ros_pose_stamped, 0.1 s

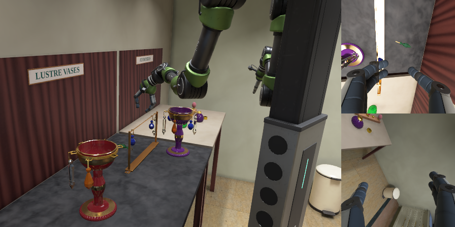R 346 -599 1173, 46 -74 -50, 0 -56 83, 126, tips 0 -75 146, 12 74 147, -12 74 147. L 660 45 1024, 20 10 -97, 86 46 23, 42, tips 0 30 146, 12 -29 147, -12 -29 147. Base. Camera -439 933 1395, 68 -68 -27, -69 -72 6
right_pose: {position: {x: 0.3461, y: -0.5986, z: 1.1727}, orientation: {x: 0.858, y: 0.109, z: 0.210, w: 0.456}}
right_gripper: {position: 0.1261}
right_thumb: {thumb_x: 0.0000, thumb_y: -0.0749, thumb_z: 0.1456}
right_index: {index_x: 0.0115, index_y: 0.0737, index_z: 0.1467}
right_middle: {middle_x: -0.0115, middle_y: 0.0737, middle_z: 0.1467}
left_pose: {position: {x: 0.6605, y: 0.0454, z: 1.0243}, orientation: {x: 0.510, y: 0.853, z: 0.097, w: 0.061}}
left_gripper: {position: 0.0416}
left_thumb: {thumb_x: 0.0000, thumb_y: 0.0299, thumb_z: 0.1460}
left_index: {index_x: 0.0115, index_y: -0.0289, index_z: 0.1468}
left_middle: {middle_x: -0.0115, middle_y: -0.0288, middle_z: 0.1469}
base: {forward: 0.0000, left: 0.0000, turn_left: 0.000}

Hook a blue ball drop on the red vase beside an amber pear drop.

right_pose: {position: {x: 0.3461, y: -0.5983, z: 1.1729}, orientation: {x: 0.858, y: 0.109, z: 0.210, w: 0.457}}
right_index: {index_x: 0.0115, index_y: 0.0736, index_z: 0.1468}
right_middle: {middle_x: -0.0115, middle_y: 0.0736, middle_z: 0.1468}
left_pose: {position: {x: 0.6487, y: 0.0160, z: 1.0206}, orientation: {x: 0.507, y: 0.861, z: 0.038, w: 0.026}}
left_gripper: {position: 0.0415}
left_index: {index_x: 0.0115, index_y: -0.0288, index_z: 0.1468}
left_middle: {middle_x: -0.0115, middle_y: -0.0295, middle_z: 0.1470}
